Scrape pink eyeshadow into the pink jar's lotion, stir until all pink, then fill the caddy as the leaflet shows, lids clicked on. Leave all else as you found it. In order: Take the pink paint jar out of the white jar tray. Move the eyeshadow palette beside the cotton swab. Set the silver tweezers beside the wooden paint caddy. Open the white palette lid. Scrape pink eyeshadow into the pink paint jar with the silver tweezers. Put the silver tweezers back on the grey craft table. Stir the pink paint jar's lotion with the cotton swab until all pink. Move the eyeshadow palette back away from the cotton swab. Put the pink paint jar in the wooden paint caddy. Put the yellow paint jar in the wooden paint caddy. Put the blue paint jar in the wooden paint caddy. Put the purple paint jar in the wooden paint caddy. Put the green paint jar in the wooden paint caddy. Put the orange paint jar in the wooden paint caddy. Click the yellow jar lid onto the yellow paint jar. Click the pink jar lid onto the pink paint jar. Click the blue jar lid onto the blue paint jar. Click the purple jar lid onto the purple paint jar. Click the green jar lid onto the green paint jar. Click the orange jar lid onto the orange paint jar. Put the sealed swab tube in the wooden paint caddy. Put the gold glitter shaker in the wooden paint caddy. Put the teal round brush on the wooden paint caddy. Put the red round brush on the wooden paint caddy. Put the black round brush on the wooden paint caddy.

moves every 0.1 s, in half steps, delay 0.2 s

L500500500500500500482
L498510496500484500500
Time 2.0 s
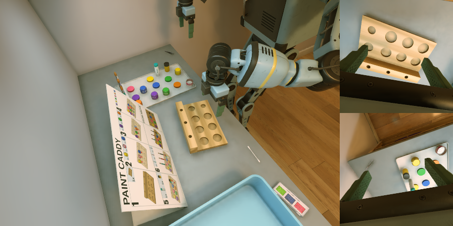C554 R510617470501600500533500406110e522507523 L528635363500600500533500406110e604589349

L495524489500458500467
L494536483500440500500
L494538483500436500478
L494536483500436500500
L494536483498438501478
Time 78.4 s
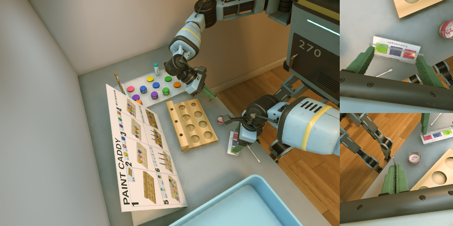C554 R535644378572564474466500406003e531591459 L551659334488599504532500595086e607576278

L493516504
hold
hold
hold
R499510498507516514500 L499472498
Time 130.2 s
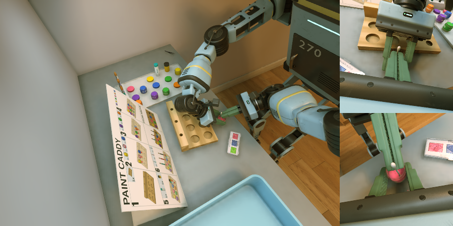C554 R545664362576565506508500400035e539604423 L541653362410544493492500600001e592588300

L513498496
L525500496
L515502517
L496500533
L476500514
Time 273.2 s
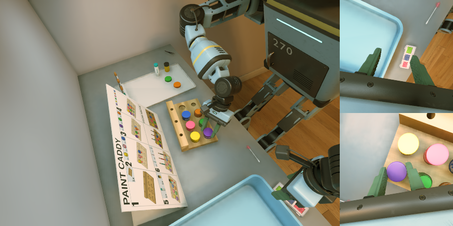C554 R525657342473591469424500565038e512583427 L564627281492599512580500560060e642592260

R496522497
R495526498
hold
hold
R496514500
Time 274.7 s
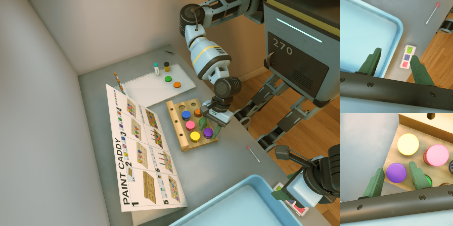C554 R525658341473591470424499565051e513583427 L564627281492599512580500560060e642592260

R482470540499516498500
R463494577501532497500
R455506594503538496500e481494570
R456508596503538496500e484492571
R456506596503538496500e488496573
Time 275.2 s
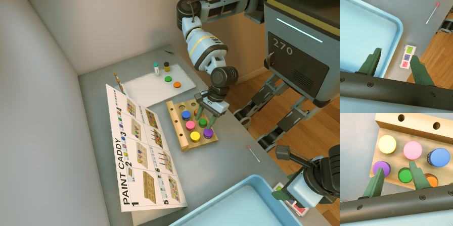C554 R519652353470592474435500576051e510580434 L564627281492599512580500560060e642592260

R457506598503538496500e491500576
R456506596502538495500e496500576
R458508595502538495500e500502576
R458506595503538496500e504500574
R458506595503538496500e507500577
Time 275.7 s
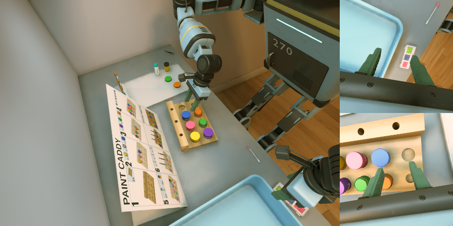C554 R507654379467594488467501594051e507579455 L564627281492599512580500560060e642592260

R459508597502538495500e511498575
R458506595500536496500
R458506595500536496500
R460506594500538496500
R460506594500538496500e524498566
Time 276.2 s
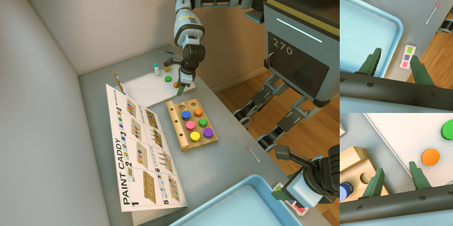C554 R496655405469595500502501600051e509579477 L564627281492599512580500560060e642592260

R458506595500538496500e525496559
R460506594498538496500e528498560
R463506588499536498500e527498554
R478502554499522498500
R491500518
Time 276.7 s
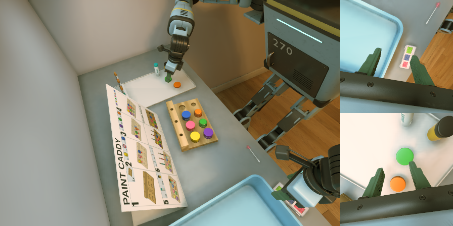C554 R484657431474596510538501593051e516579495 L564627281492599512580499560060e642592260

hold
hold
hold
hold
R499518498503500501500
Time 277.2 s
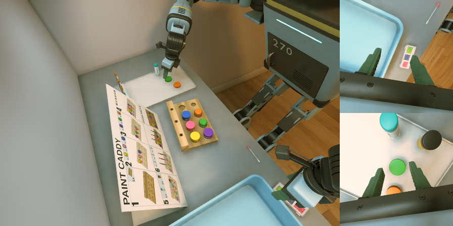C554 R482657436476596511543501590051e519579499 L564627281492599512580500560060e642592260

R497536499
R498538501503500501500
R500530500
R500516500
hold
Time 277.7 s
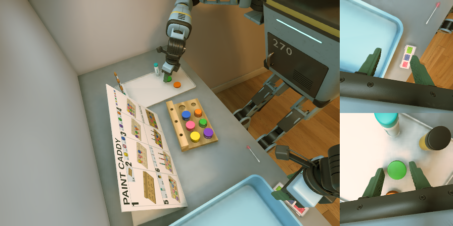C554 R482664436475596513543499590051e518581497 L564627281492599512580500560060e642592260

hold
R500500500500500500480
hold
hold
hold
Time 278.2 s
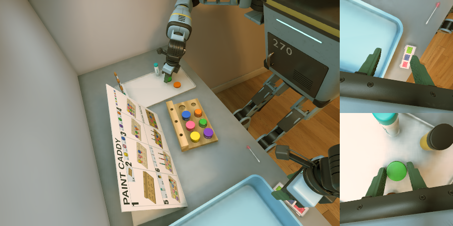C554 R482665436475596513543499590039e517582497 L564627281492599512580500560060e642592260

hold
hold
R500478500500500500490
R504458494
R521452462
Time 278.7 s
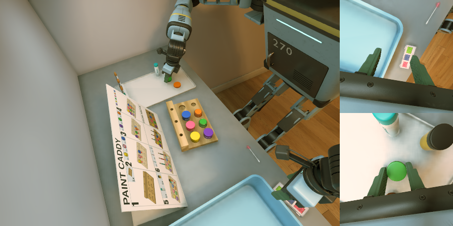C554 R482665436475596513543499590039e517582497 L564627281492599512580500560060e642592260

R540460428500500500500e476486452
R548470409e468486431
R550482408e469494424
R552492407e471504420
R551496405e475506410
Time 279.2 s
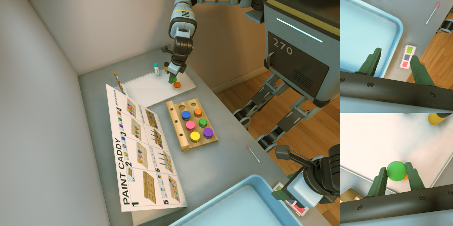C554 R491654420475596513543499590038e513578489 L564627281492599512580500560060e642592260

R551500405e480508407
R554502406e486508404
R554502406e492510403
R551498405e498510403
R551498405e506508401
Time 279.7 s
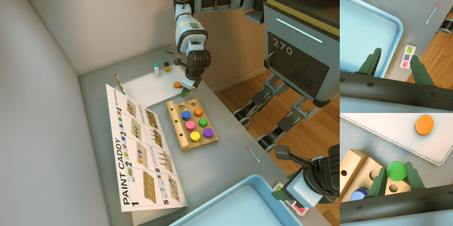C554 R505654394475596513543499590038e507580464 L564627281492599511580499560060e642592260

R552500407e512508400
R551500405
R552500407
R552498407
R548500413
